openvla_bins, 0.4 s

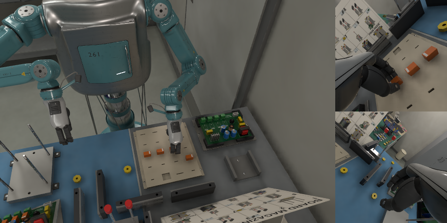R -334 75 845, -1 65 76, 24 74 -63, 34, tips 15 23 124, 21 71 125, 4 71 125. L 23 148 1019, -1 65 76, -24 -74 63, 11, tips 15 -34 124, 24 -60 125, 6 -59 125. Base. Camera 892, 1 -65 -76

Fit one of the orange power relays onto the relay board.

128 128 128 128 128 128 89 128 128 128 128 128 128 128 128 128 128 127 127 128 128 128 0 127 128 128 128 128 128 128 128 128 128 128 128
